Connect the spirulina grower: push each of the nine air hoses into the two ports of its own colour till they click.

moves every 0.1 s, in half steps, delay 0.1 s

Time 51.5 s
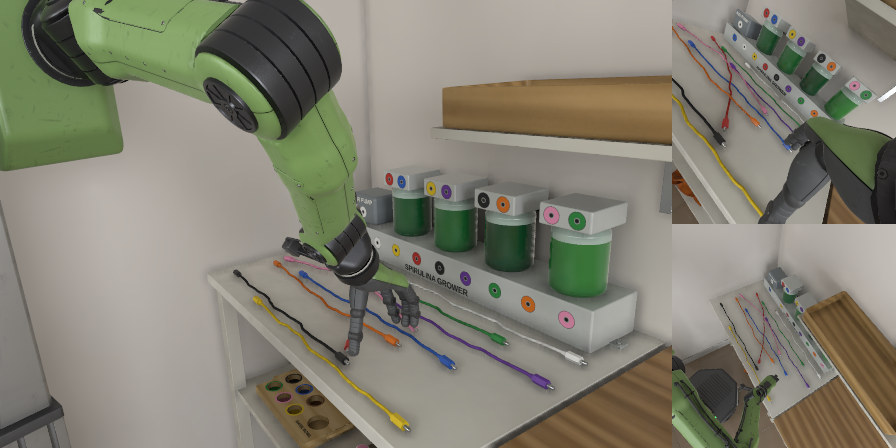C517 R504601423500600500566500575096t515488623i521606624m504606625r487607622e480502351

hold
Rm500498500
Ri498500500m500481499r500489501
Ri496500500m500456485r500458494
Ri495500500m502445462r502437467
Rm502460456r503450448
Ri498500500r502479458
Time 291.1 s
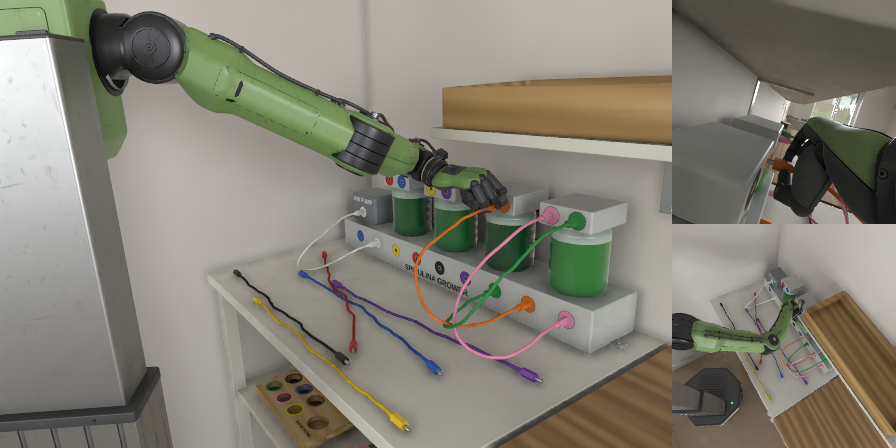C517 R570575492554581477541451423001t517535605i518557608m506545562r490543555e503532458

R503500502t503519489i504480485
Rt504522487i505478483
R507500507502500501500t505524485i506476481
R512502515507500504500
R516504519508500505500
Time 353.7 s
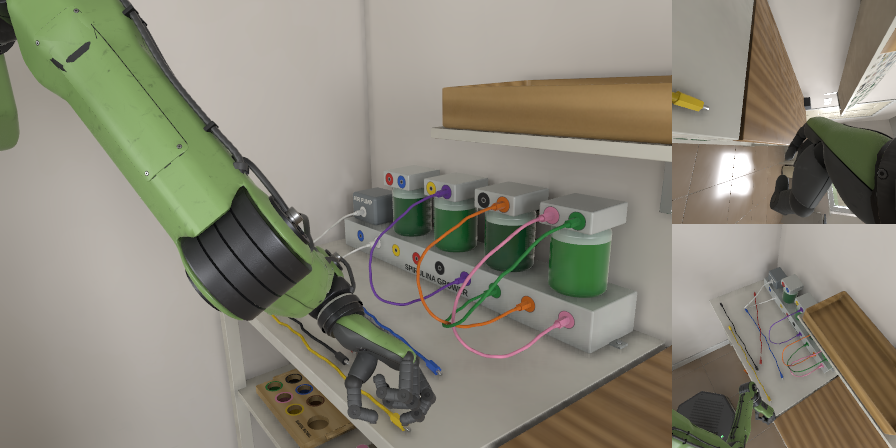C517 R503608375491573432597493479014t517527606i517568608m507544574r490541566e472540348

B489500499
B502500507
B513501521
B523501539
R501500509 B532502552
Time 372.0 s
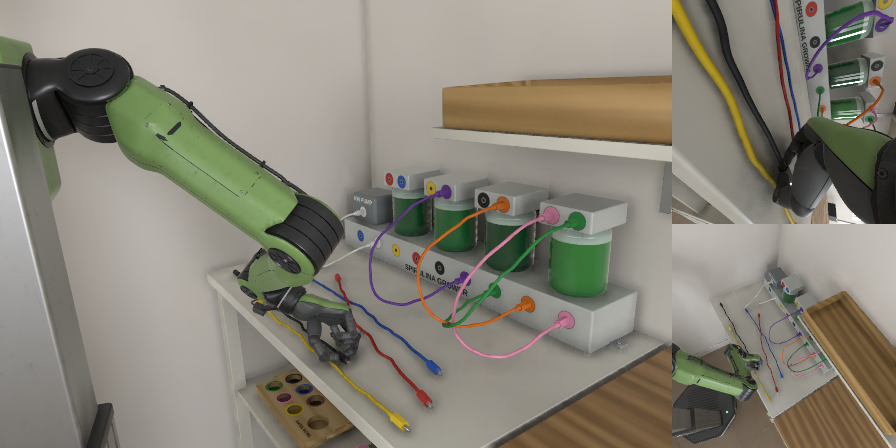C517 R490631454533573440588500548003t517532608i519556609m507543568r490540560e479556413

Rt503518488i504479486m500500497r500501497
hold
Rm500500497r500501498
hold
R504500499t503521486i505477483m500501498r500501499
R503488500500500497500t504526482i506473478r500502499
R503474500500498494500t504526481i506473477m500501499
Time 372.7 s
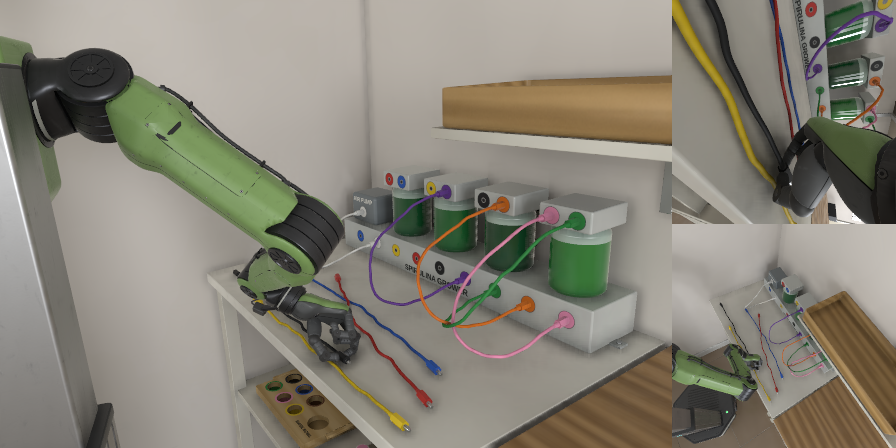C517 R490631454533573440588500548003t517532608i519555610m507544563r490542556e479556413

R503454503500494492500i506473478
R503438506500492489500t503521485i505476482m500501499r500501499
R506430520501482487500t502517489i504479486m500501498r499501498
R510428535503474489500t502513491i503483489r499500499
R506430545503468492500m499500500
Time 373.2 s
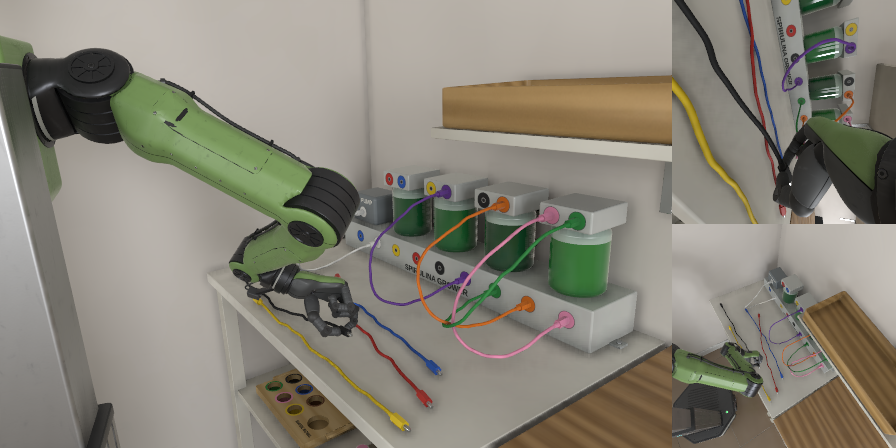C517 R492616457546570446582491557003t517532609i519556610m507546561r490544554e485548416

R497434545501464493500m500500501r500500501
R489446537500468494500
R486460528500476497500
R490478516499486499500
hold
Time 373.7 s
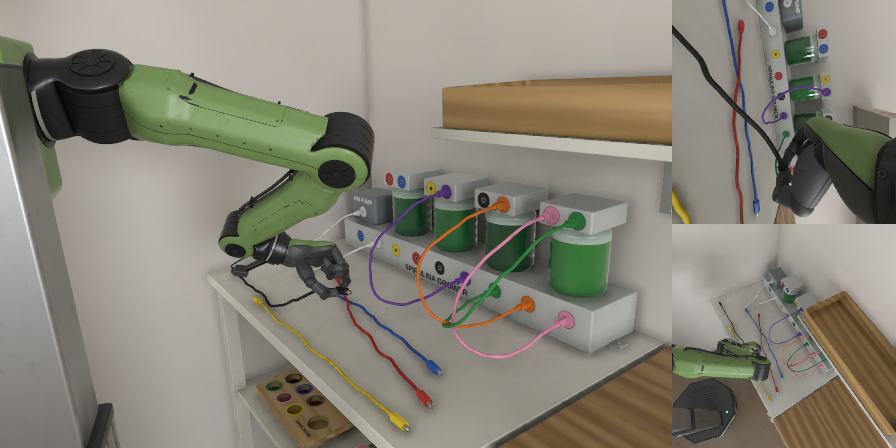C517 R491602468562568461563487577003t517532608i519556610m507546562r489544555e494531429

R500500500
hold
hold
B505500492
B513500478
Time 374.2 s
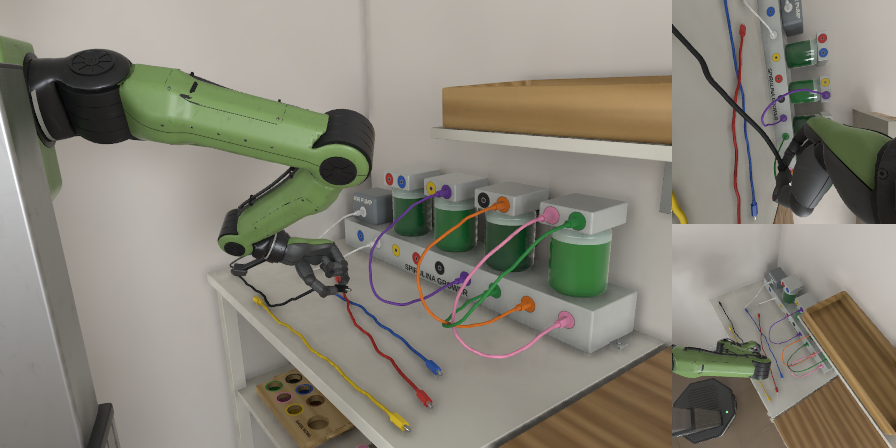C517 R491602468562568461562487577003t517532608i519556610m507546562r489544555e494530430

B524499461
R500502503 B532498447
B539498437
R500500500 B542497433
B543497430
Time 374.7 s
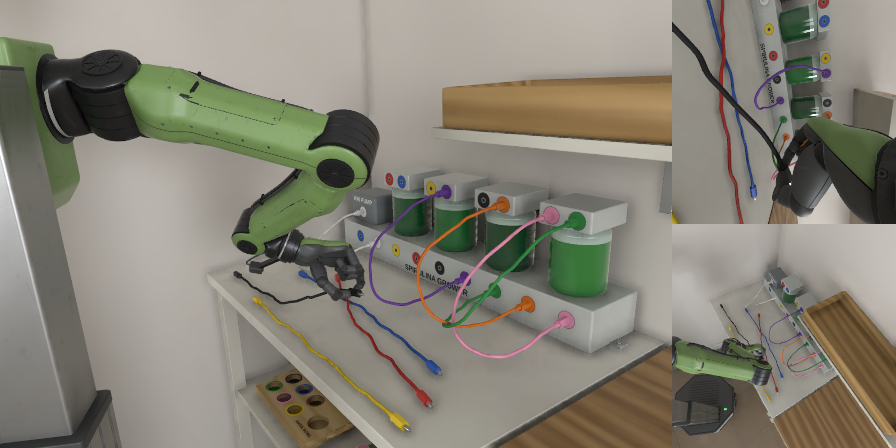C517 R498602462555568451575487565003t517532608i519556610m507546562r489544555e494530424

B542497433
B537498442
B530499452
B521499465
R499498497 B511499481
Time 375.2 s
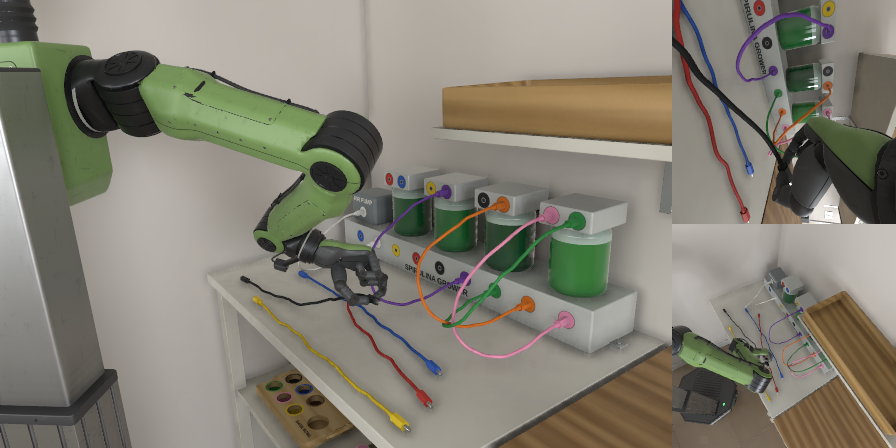C517 R506602453543568440587487547003t517532608i519556610m507546562r489544555e494530417

hold
R498498499
hold
hold
hold
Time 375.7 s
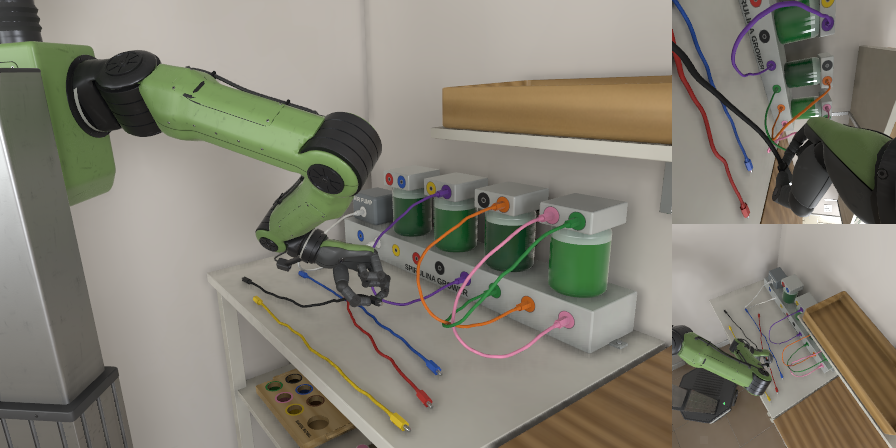C517 R506602452541568440588487546003t517532608i519556610m507546562r489544555e494530416

hold
hold
hold
hold
hold
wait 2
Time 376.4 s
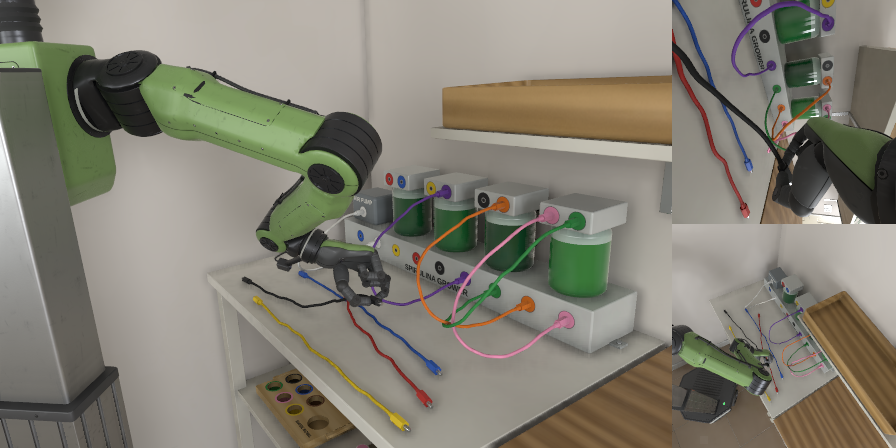C517 R506602452541568439588487546003t517532608i519556610m507546562r489544555e494530416

R500494500
R500482500e500482500
R500466500t501512492i504482488e500466500
R498452499e501456503
R498446499e503450503
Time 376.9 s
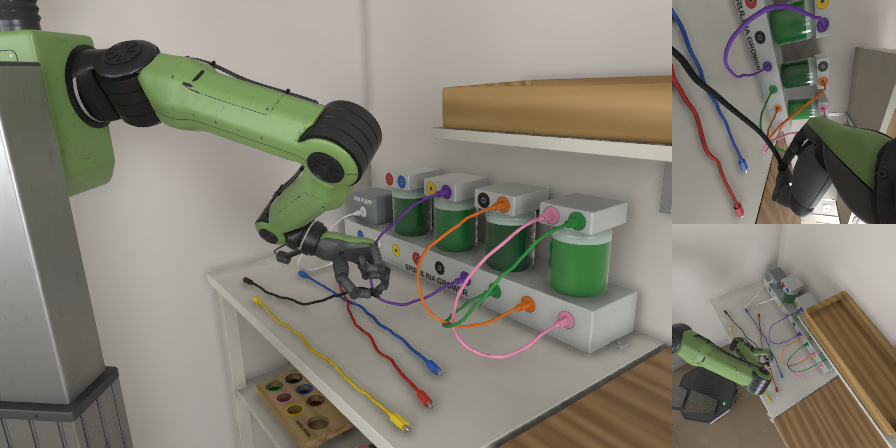C517 R506597452541568439588487546003t518532608i518556610m507546562r489544555e494526416

R500446500e503450503
R502454501e500454500
R502468501e497466497
hold
hold
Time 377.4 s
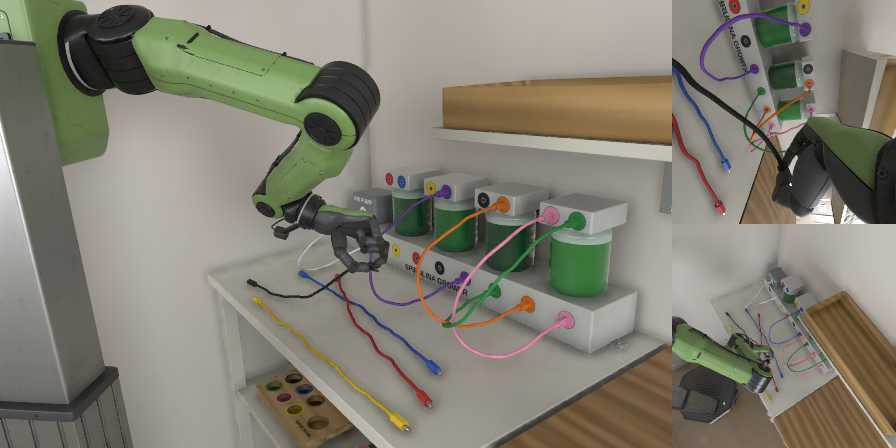C517 R506585452541568439588487546004t518532608i518555610m507546562r489544555e494514416

hold
hold
hold
R495502513501498503500
R493508529503494508500
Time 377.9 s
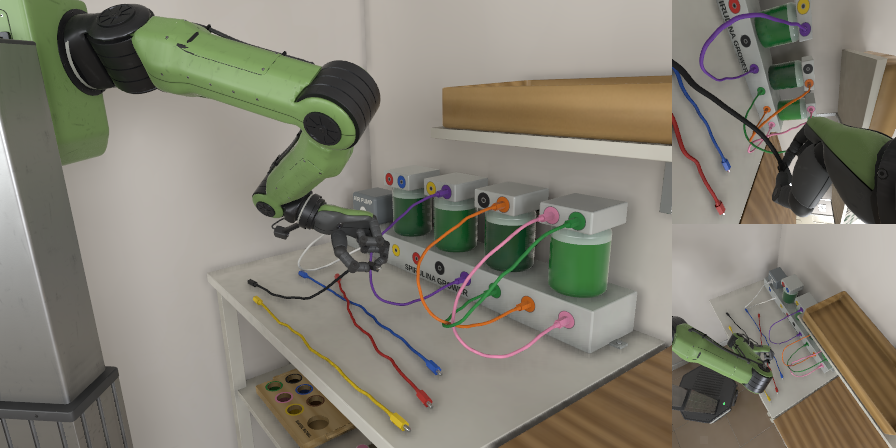C517 R506586452541568439588487546004t518532608i518555610m507546562r489544555e493514416

R491514552508490514500
R486518570508486518500
R483518583509482521500
R481518589509478521500t500514491i504481486
R481516593509476521500t501517489i505479484
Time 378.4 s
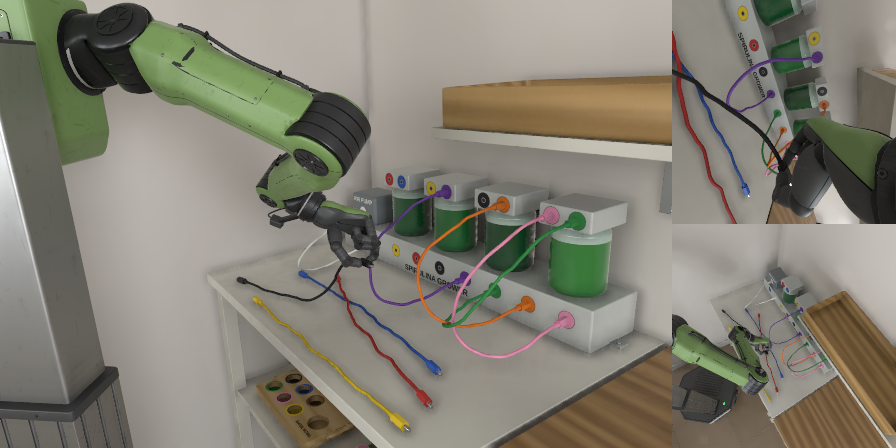C517 R503590469537577449583497555004t518532608i518555610m507546562r489544555e490523415

R481516595508474518500t501519488i505477482
R479516595506472517500t502522485i506475479
R479518593502472516500t502524484i506473477
R483522594499470515500t503526481i507472474
R490526593496468511500
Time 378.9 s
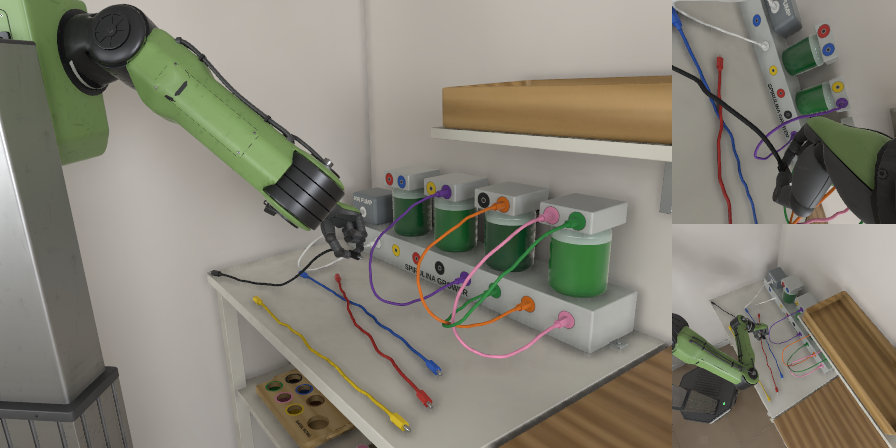C517 R498595495535585460567507574003t517532608i519556610m507546562r489544555e480543422

R502530591493466508500
R514532587490464503500
R528532577486458497500
R541532567484454492500
R552532554482454487500
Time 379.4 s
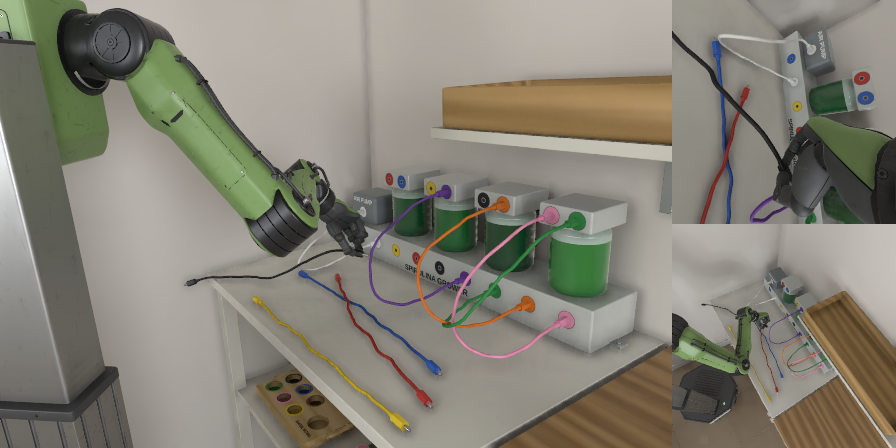C517 R501603518545582465539518591003t517533608i519556610m507546562r489544555e469558438

R557530541480456484500
R558528529477458481500
R557526518476458480500
R551524511475464482500
R543522506478470485500
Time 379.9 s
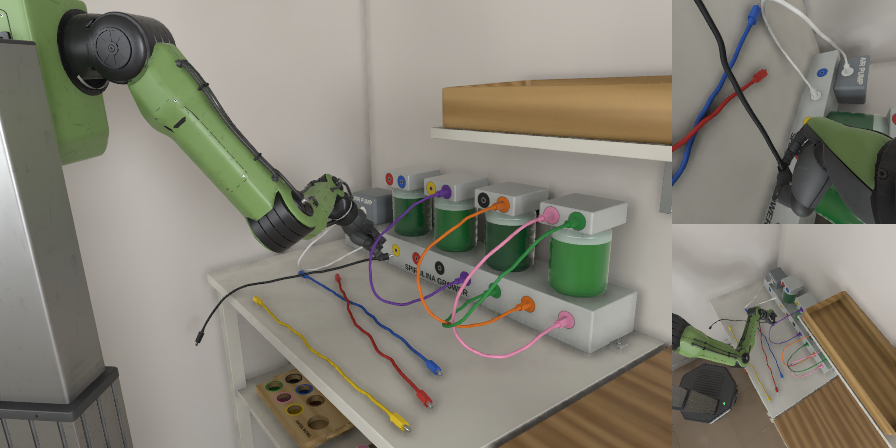C517 R517610527569567472506534594003t517533608i518556610m507546562r489544555e468560448

R538518502480474486500t503523483i507472475
R533516498479476488500t502519487i506475479
R530512499480480490500t501515490i505478483
R527512497480482490500t500511493i504481487
R526514495479482492500
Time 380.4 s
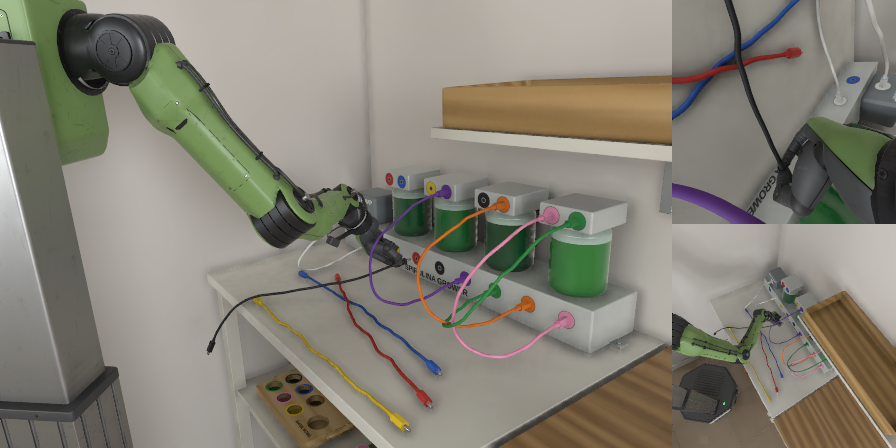C517 R527614528581553476491551585003t517532608i518556610m507546562r489544555e468559453

R526514495479484492500
R526512495477486493500
R524512494476488495500
R522512493475488497500
R522512493475490499500
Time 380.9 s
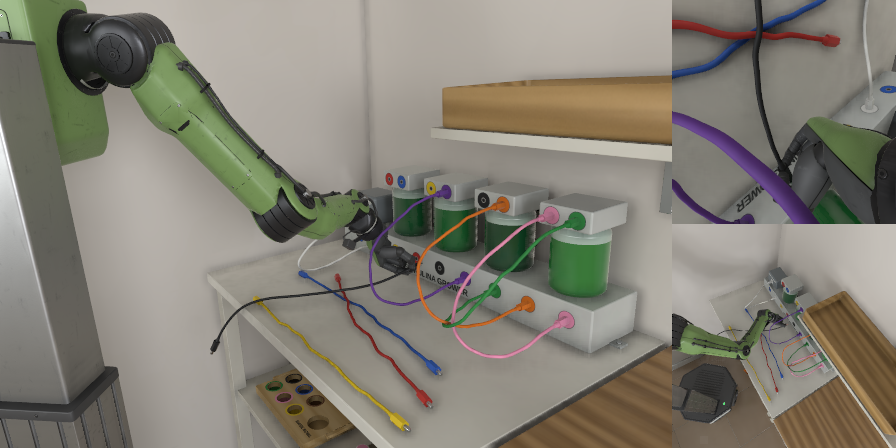C517 R534617526587544478483568571003t517532608i518555610m507546562r489544555e468559458

R521510495474490501500
R519508496473492503500
R516506498473492504500
R515504499474492505500
R512504502478492507500
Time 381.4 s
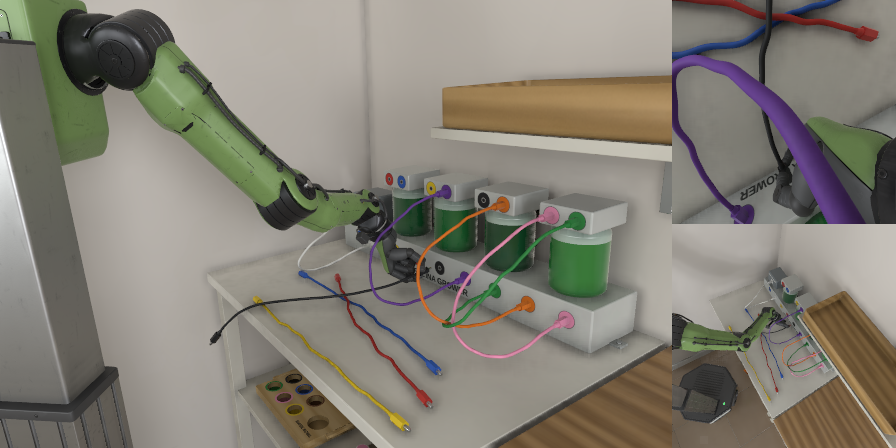C517 R539620525588540475477583550003t517532608i518555610m507546562r489544555e468556468

R509502504483494506500
R507500503487496506500
R507500503
R505500504497500501500
R501500503499500502500
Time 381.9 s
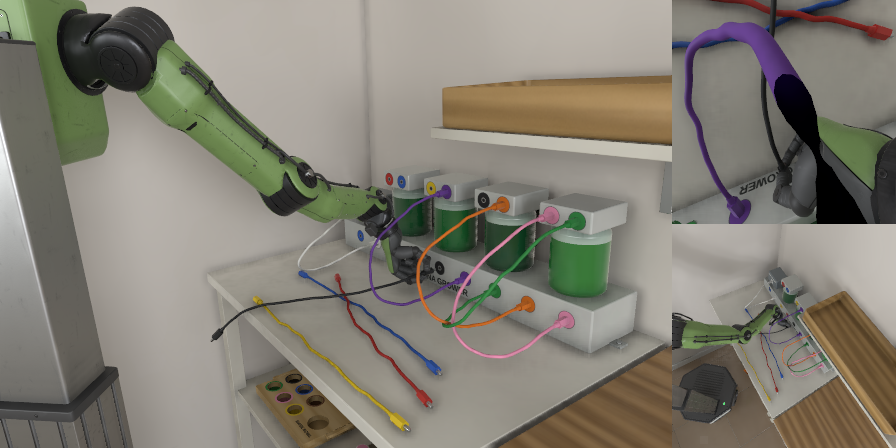C517 R542620526588541474471587539003t517532608i518555610m507546562r489544555e469552477

hold
hold
hold
R506500500504494495500
R513502501508488490500
